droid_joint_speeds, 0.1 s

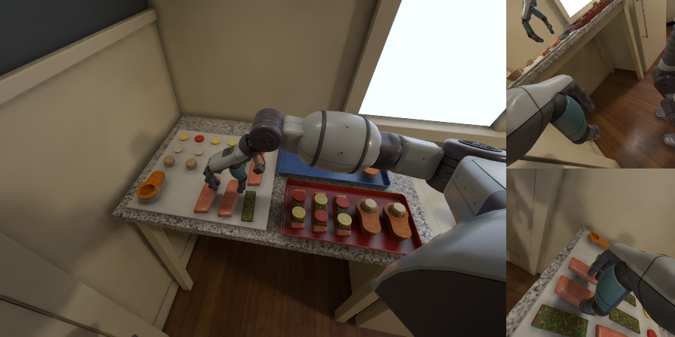R joints 54 57 -58 119 65 -58 1, 562 -154 984, 1 -1 -100, 59 80 0, 59, tips 21 18 154, 30 97 155, 6 98 155. L joints -29 29 8 130 61 -65 -56, 271 244 787, 5 -6 -100, -49 87 -8, 35, tips 22 -30 153, 30 -85 155, 6 -86 154. Torso joints 561. Base. Head -25 46. Camera 111 -34 1542, 63 -29 -72, -42 -91 0

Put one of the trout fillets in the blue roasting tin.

[-0.13, -0.02, -0.05, -0.08, -0.11, 0.14, -0.06, 0.50, 0.000, 0.000, 0.000, 0.000, 0.000, 0.000, 0.000, 0.000, 0.000, 0.00, 0.00, 0.00, 0.01, -0.01, 0.00, 0.00, 0.71, 0.000, 0.000, 0.000, 0.000, 0.000, 0.000, 0.000, 0.000, 0.000, 0.000, 0.000, 0.000, 0.00, 0.00, 0.00]
